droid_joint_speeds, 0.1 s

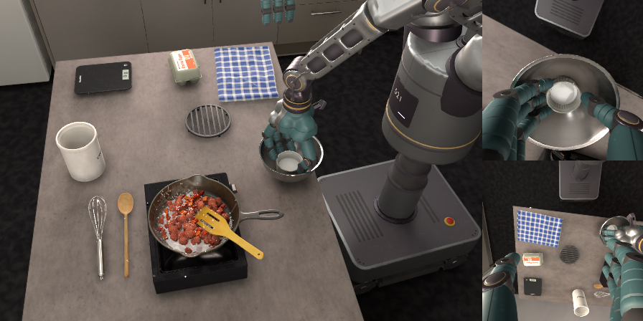R joints -7 15 2 98 -22 71 -74, 620 -225 453, 0 0 -100, 0 100 0, 202, tips 0 -119 232, 37 116 235, 0 116 235, -37 116 235. L joints 0 46 6 109 -46 35 -25, 630 118 64, 0 0 -100, -34 94 0, 82, tips 0 58 232, 37 -34 234, 0 -52 234, -37 -39 235. Torso joints 234. Camera 1090 1095 1296, -19 -62 -76, -96 28 1

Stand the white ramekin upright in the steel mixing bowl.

[0.00, 0.00, 0.00, 0.00, 0.00, 0.00, 0.00, 0.00, 0.000, 0.000, 0.000, 0.000, 0.000, 0.000, 0.000, 0.000, 0.000, 0.000, 0.000, 0.000, 0.00, 0.00, 0.00, 0.00, 0.00, 0.00, 0.00, 0.66, 0.000, 0.130, 0.030, 0.000, -0.060, 0.020, 0.000, -0.060, 0.010, 0.000, -0.080, 0.030, 0.000]
